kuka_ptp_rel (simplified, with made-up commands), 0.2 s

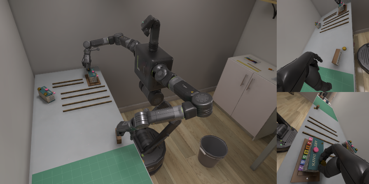R joints 40 82 -51 72 126 -75 -90, 369 -525 917, -1 0 -100, 37 93 0, 13, tips 16 32 123, 23 56 123, 6 65 125, -10 40 59, -21 39 53. L joints 43 100 -59 118 115 -42 -44, 327 377 967, 0 0 -100, -64 77 0, 52, tips 15 -1 124, 15 -93 125, 6 -44 74, -9 -40 66, -21 -39 60. Torso joints 337. Base. Camera 566 1019 1811, -34 -72 -61, -92 39 6

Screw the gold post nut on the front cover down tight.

R: GRIP(0.0)
R: SET_thumb({thumb_x -1.1, thumb_y -12.0, thumb_z 5.1})
R: SET_index({index_x 0.4, index_y 1.0, index_z 0.7})
R: SET_middle({middle_x 0.0, middle_y 10.0, middle_z 5.0})
R: SET_little({little_x -0.2, little_y -0.7, little_z 1.6})
L: GRIP(52.5)
